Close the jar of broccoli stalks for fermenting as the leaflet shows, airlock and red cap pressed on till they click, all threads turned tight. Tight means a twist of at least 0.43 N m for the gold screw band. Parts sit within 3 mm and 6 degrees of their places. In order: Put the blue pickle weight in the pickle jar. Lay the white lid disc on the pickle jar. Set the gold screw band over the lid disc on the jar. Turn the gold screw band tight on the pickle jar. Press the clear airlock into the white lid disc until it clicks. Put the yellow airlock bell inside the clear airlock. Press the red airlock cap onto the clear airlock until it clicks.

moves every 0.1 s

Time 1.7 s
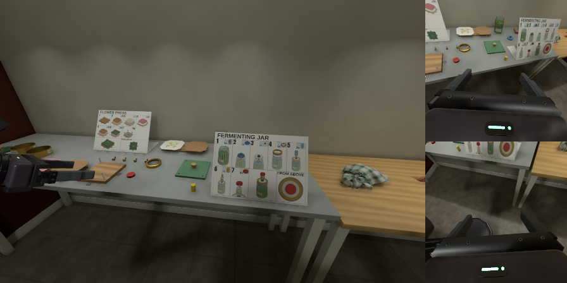C524 R601572256476573564596507527110e592560152 L410560344547550573586493450110e375569232 E519524

hold
R500499499 L500498500
R500495499e500495500 L500495500e500495500
R500490500e500490500 L500491499e500491499
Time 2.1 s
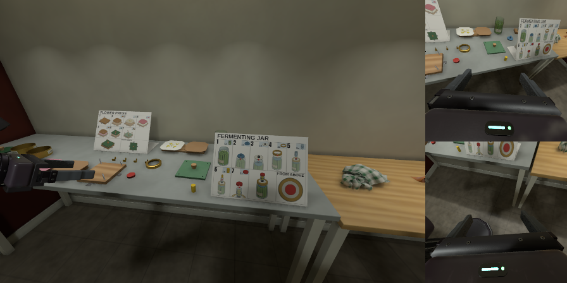C524 R601571256476573564596507527110e592560152 L410560344547550573586493450110e375569232 E519524

R500487500e500486500 L500486499e500487499
R500483499e501484500 L500482499e500483501
R500478500e501479500 L501478500e500479501
R500475500e501476501 L501475500e500477501
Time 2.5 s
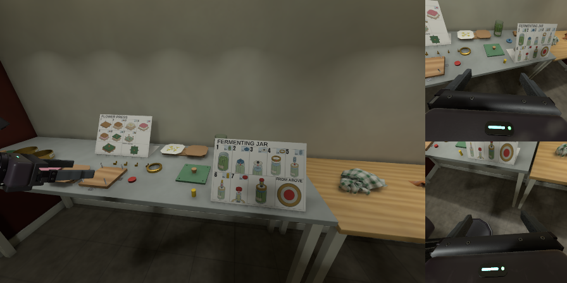C524 R601571256476573564596507527110e592561152 L411559344547550573586493450110e375570232 E519524

R500473499e501476501 L500473499e499476502
R501478499e501480500 L500477499e500479501
R501481499e500481500 L500480499e500480500
R500479500e500479500 L500479500e500479499
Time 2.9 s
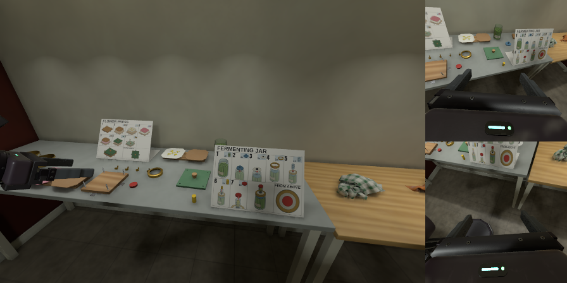C524 R601570256476573564596507527110e592560152 L410558344547550573586493450110e375569233 E519524

R500481500e499481500 L500481500e501481499
R500481499e500481500 L500481499e500482500
R500479499e500479500 L500479499e500479500
R501478499e500478500 L500477499e500478500
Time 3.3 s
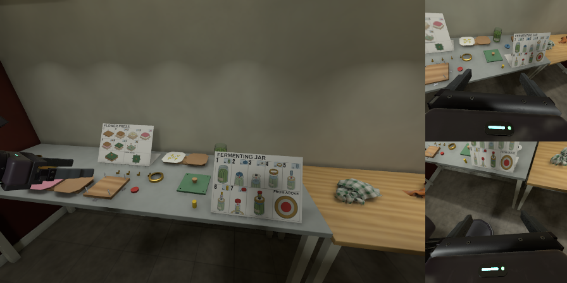C524 R601570256476573564596507527110e592560152 L410558344547550573586493450110e375569233 E519524

R501478500e500478500 L500477500e500478500
R500481500e500481500 L500481500e500481500
R500480499e500481500 L501481499e500481500
R500480499e499480500 L501480499e500480499
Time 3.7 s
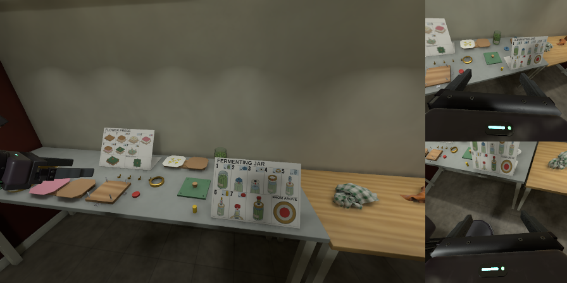C524 R601570256476573564596507527110e592560152 L411558344547550573586493450110e375569233 E519524

R500481500e500481500 L500481499e500481500
R500481500e500481500 L500480499e500481500
R500481499e500481500 L500480500e500481500
R501481499e499481500 L500481500e500480500
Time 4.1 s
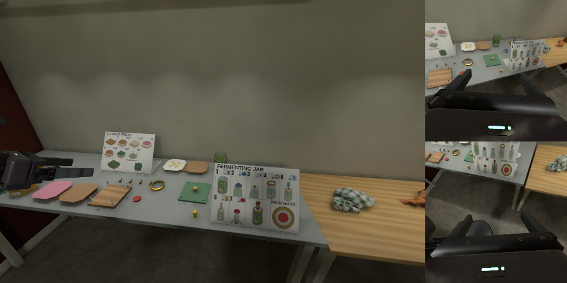C524 R601570256476573564596507527110e592560152 L410558344547550573586493450110e375569233 E519524

R501482500e500482500 L500482500e500482500
R500485499e500485500 L500485499e500485500
R500482499e500482500 L501482499e500482500
R500480499e500480500 L500479499e500480500
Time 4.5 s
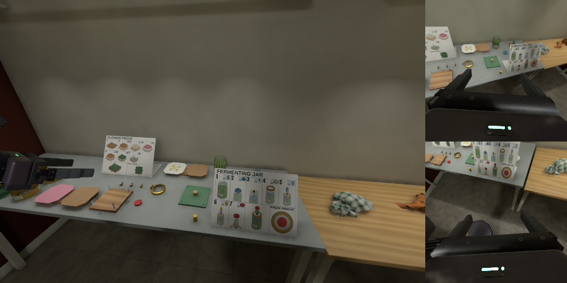C524 R601570256476573564596507527110e592560152 L410558344547550573586493450110e375569233 E519524

R500479499e500478500 L500478499e500479500
R500479500e499478500 L500478500e500478499
R500480500e500481500 L500481500e500481500
R500484499e500484500 L500484499e500485500
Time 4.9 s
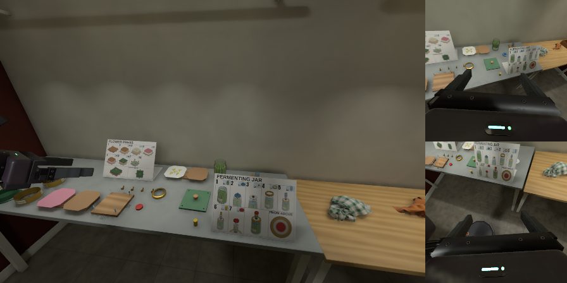C524 R601570256476573564596507527110e592559152 L410558344547550573586493450110e375568233 E519524

R500489499e498485499 L501488499e501485497
R501494500e498490498 L500493499e501489497
L500498499
R500499499
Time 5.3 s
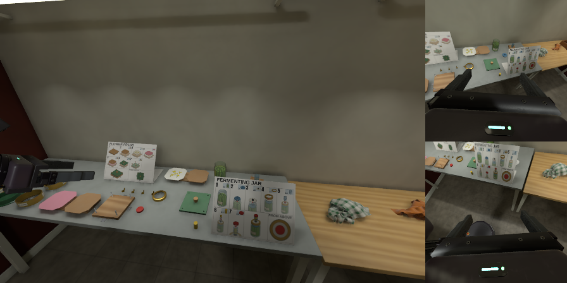C524 R601572256476573564596507527110e591559152 L410560344547550573586493450110e376568232 E519524

hold
hold
hold
B501500500
B504501501
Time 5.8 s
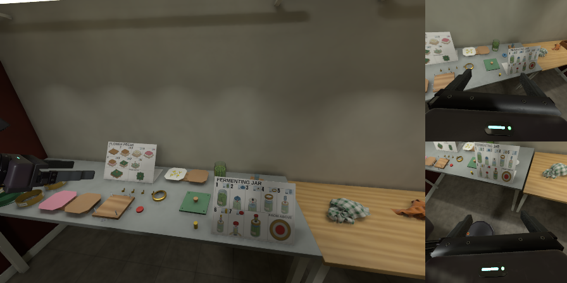C524 R601572256476573564596507527110e592559152 L410560344547550573586493450110e375568232 E519524

B510502502
B516503503
B523504504
B528505505
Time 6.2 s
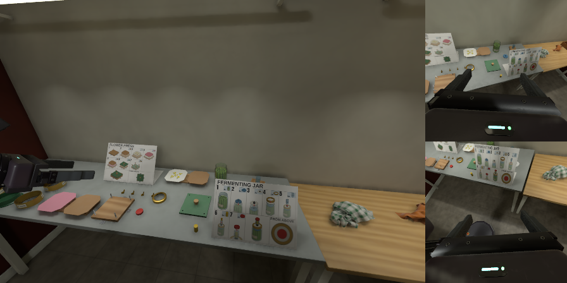C524 R601572257476573564596507527110e592560153 L410559344547549573586493450110e376569233 E519524

B533506506
B538507507
B543508508
B547509509
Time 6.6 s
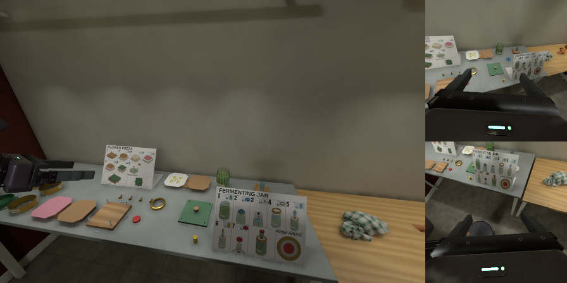C524 R601572256476573564596507527110e592560155 L410559344547550573586493450110e376569234 E519524

B550509509
B553510510
B556511510
B559511511
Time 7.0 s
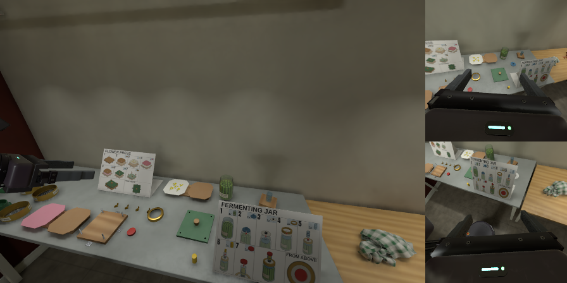C524 R601572256476573564596507527110e591559152 L410559344547550573586493450110e375568232 E519524

B561511511
B562512512
B563512512
B563512512
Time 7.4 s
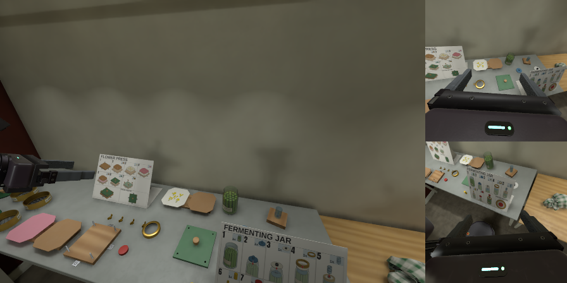C524 R601572256476573564596507527110e591559152 L410560344547550573586493450110e375568232 E519524

B563512511
B561511511
B560511511
B557511511
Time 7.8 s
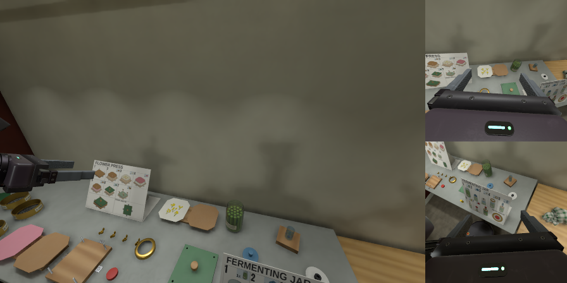C524 R601572256476573564596507527110e591559151 L410560344547550573586493450110e375568231 E519524

B555511510
B552510509
B549509509
B544508508
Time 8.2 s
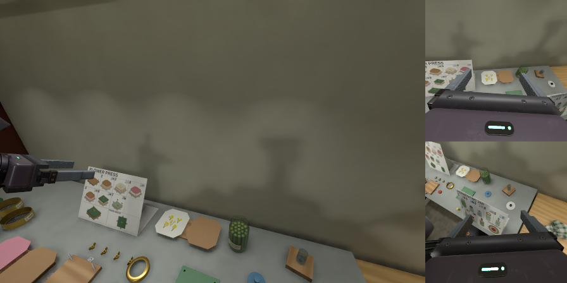C524 R601572256476573564596507527110e592559151 L410560344547550573586493450110e375568231 E519524

B540507508
B535506507
B530505506
B524505504
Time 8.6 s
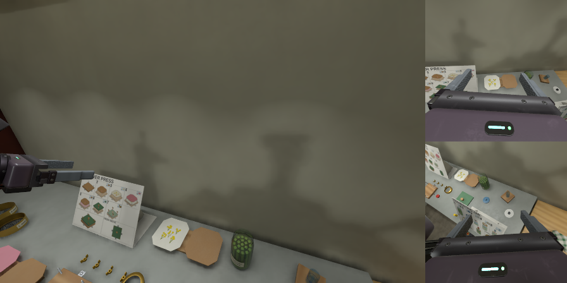C525 R601572256476573564596507527110e591559151 L410560343547550573586493450110e375568231 E519524

B519504503
B513502502
B507501501
hold
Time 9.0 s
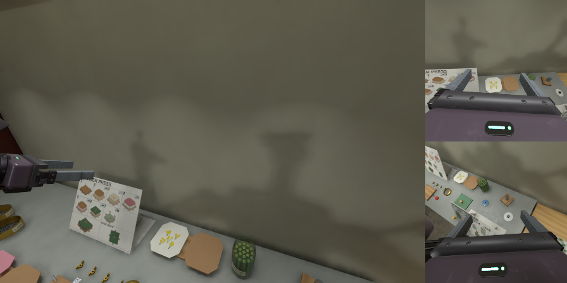C525 R601572256476573564596507527110e591559150 L410560343547550573586493450110e376568230 E519524

hold
hold
hold
hold
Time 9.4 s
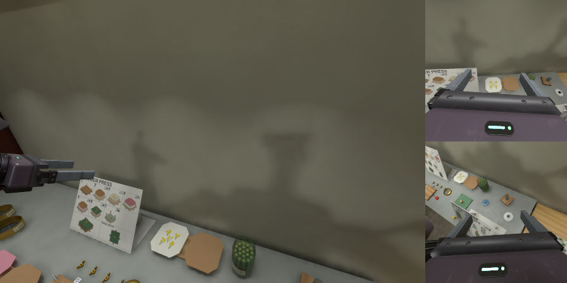C524 R601572256476573564596507527110e592559152 L410559344547550573586493450110e375568232 E519524

hold
hold
hold
hold
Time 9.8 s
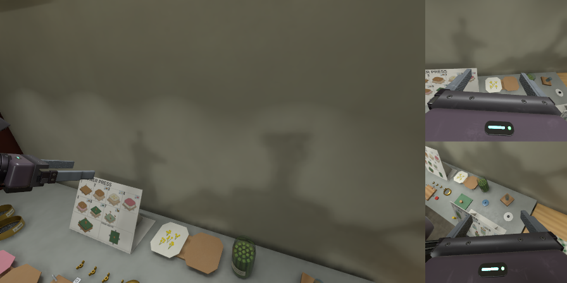C524 R601572256476573564596507527110e591559151 L410560344547550573586493450110e375568232 E519524

E497507
E486529
E471559
E458583
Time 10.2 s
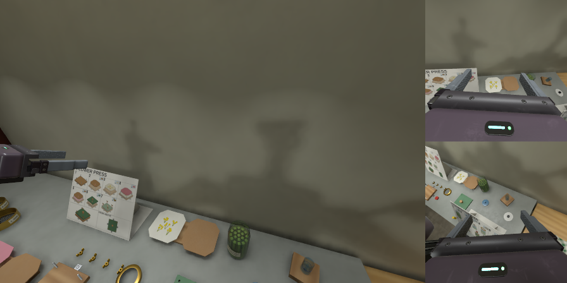C530 R599570262473573563594507532110e595557157 L405558340543550575589493454110e376566226 E516530

E455589
E463574
hold
hold
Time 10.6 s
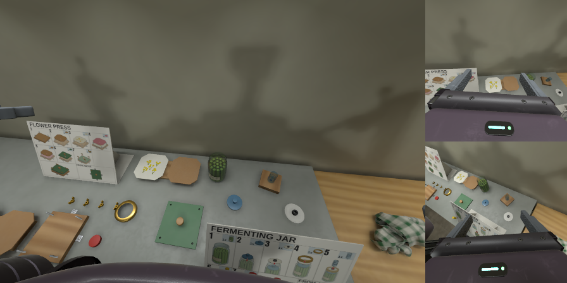C549 R593564282463573557588507548110e606552178 L388552326530550582595493470110e378561209 E506549

hold
hold
hold
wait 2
R505505503500503500500e495496496 L507506501499502501500
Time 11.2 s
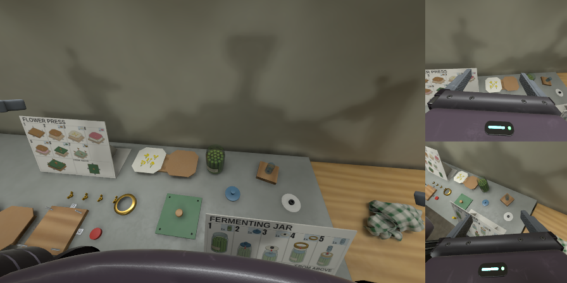C551 R592564283462573557587507548110e607551179 L387552325529550582595493471110e378560208 E506550

R511511507499506499500 L515514504497504501500
R518518512498511498500 L525524507496506502500
R524523517498514498500 L532532508495508503500
R527527520498516498500 L537536509494509503500
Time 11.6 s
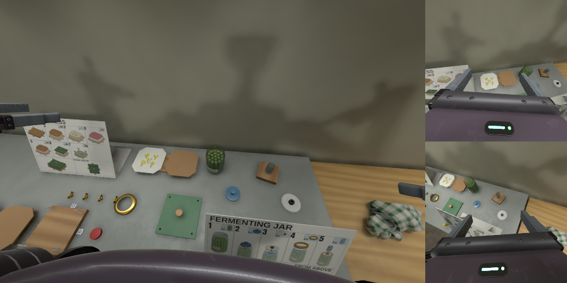C551 R601572290474576560594506532110e607549179 L399563328535556575592494461110e378559209 E506550

R529529521497518498500 L538537508494510503500e493496512
R528532522497518498500 L538538507495510504500e493496513
R525534523497518498460 L538538506495509504500e492496516
R520537522497518499460 L538538505495508504500
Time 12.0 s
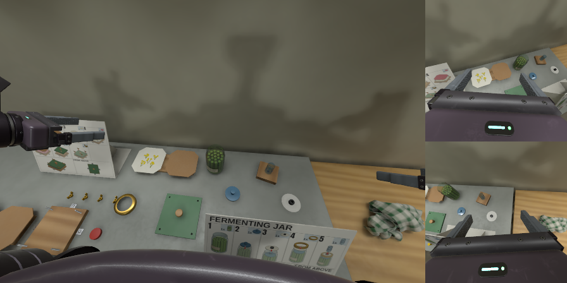C551 R612587300492579561600505506110e611547184 L415580331541564564586495449110e374557215 E506550

R515541520497518499460 L538537504495508504460
R509544518497518499500 L537537503496509504460
R503546516497518499500e518499526 L538537502496508504460
R496547513497517499460e519502531 L538537501496507503500
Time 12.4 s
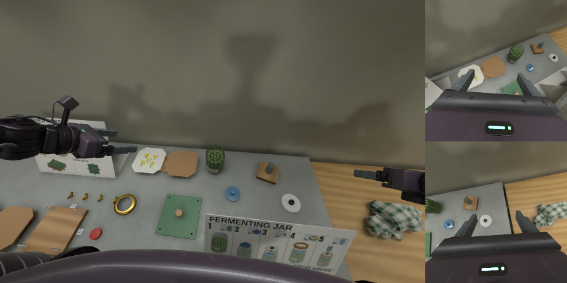C551 R615607307509582556598504479080e618546193 L432597333545571554579497439090e370554226 E506550

R492548511497517499465e519503534 L538536500496508503460
R488548508497516500500 L538536499497508504467
R486547507497516500500 L538535498497507504500
R483546505497515500500 L539535497497506504500
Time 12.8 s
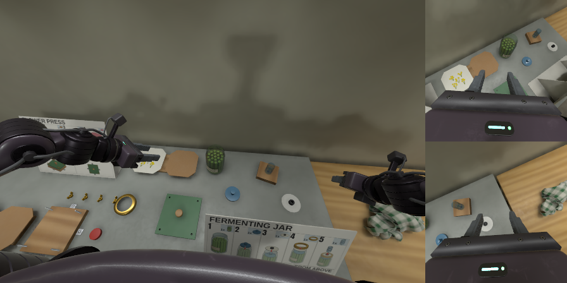C551 R610628311522585548590502455052e626547210 L449613333546576545572497431049e368552243 E506550

R482546503498515500500 L539534498497506503500
R480545502498514501500 L539534496498506503500
R478544501498514501500 L539534495498506503500
R477544500497514501500 L540533495498506503500
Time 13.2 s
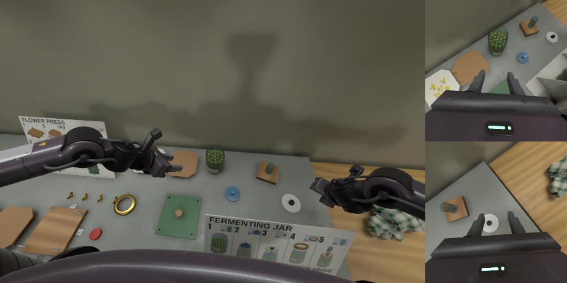C551 R601648312530587540578502437052e630555232 L467629331546580538565498424049e371554265 E506550

R477544499497513501500 L540533495498505503500e521511553
R476543499498512501500 L540533494498505503500e526512551
R476543498498512501500 L540532493499505503500e530515547
R480542499499511501500e483527539 L540532492499505503500
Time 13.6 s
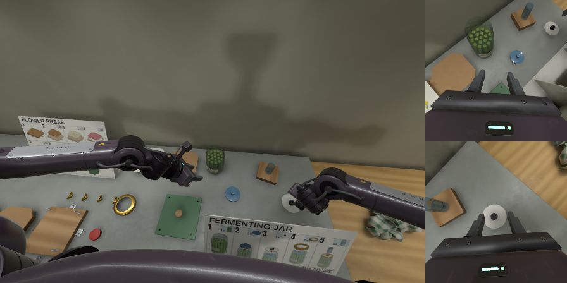C551 R590668312535588530565500424052e625568253 L485644329545584532559499420049e382560287 E506550

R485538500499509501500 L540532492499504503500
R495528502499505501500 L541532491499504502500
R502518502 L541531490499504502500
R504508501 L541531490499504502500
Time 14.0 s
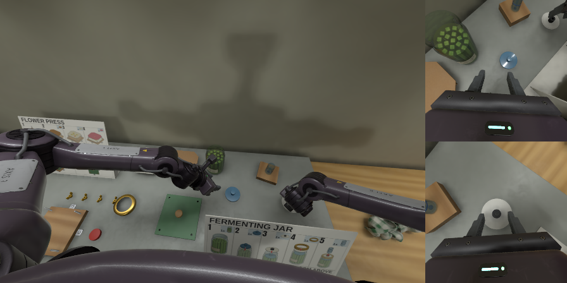C551 R589679313537589527560500420052e620575261 L503658325543586528554500416049e399570302 E506550

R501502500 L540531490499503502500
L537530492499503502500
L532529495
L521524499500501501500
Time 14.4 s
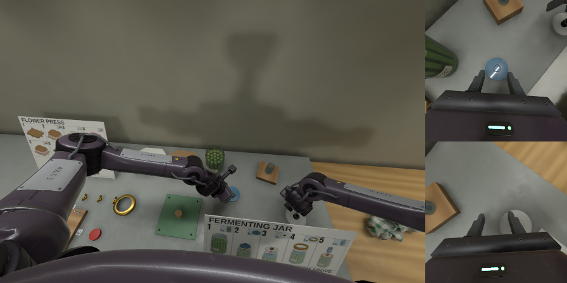C551 R589680313536589527560500420052e620575261 L519672323542587525551500414049e417580308 E506550

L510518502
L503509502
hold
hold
